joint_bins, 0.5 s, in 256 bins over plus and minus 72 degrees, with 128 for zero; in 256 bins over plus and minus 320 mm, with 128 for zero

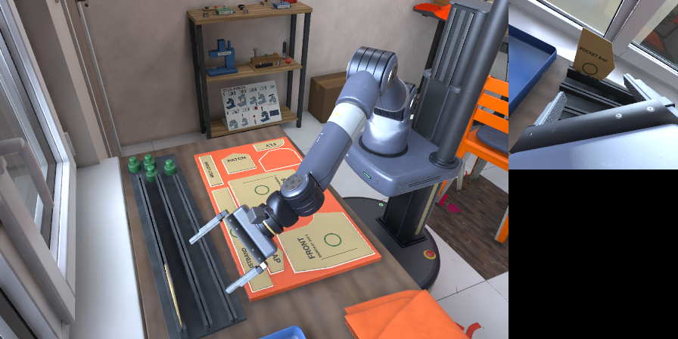R joints -34 63 49 -64 31 36, 758 351 866, 85 3 -52, 37 -73 57, 110. Torso joints 383. Base. Camera 846 807 1450, -29 -74 -61, -93 36 0

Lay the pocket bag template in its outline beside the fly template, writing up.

130 142 104 139 130 175 255 128 128 128 128
